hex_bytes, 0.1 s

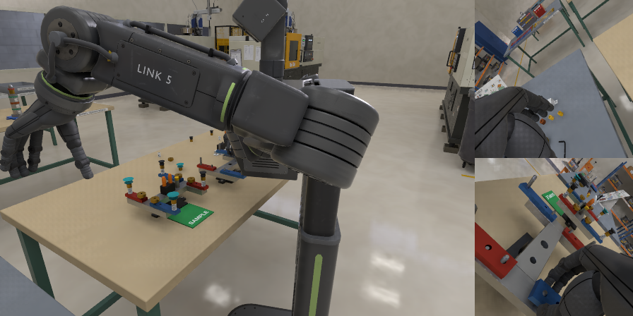R -18 440 1223, -6 100 2, -53 -1 -85, 18, tips 12 23 104, 20 54 105, 6 54 105, -8 36 47, -18 35 43. L -267 171 399, 0 100 0, 98 0 -21, 81, tips 13 10 103, 18 -89 104, 3 -89 105, -11 -90 102, -24 -88 86. Base. Camera 521, 0 36 93, 100 0 0

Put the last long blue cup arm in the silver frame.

80380081D800800800F49800800800800800800800800800800800800800800800800800800800800800000800800800800800800800800800800800800800800800800800800
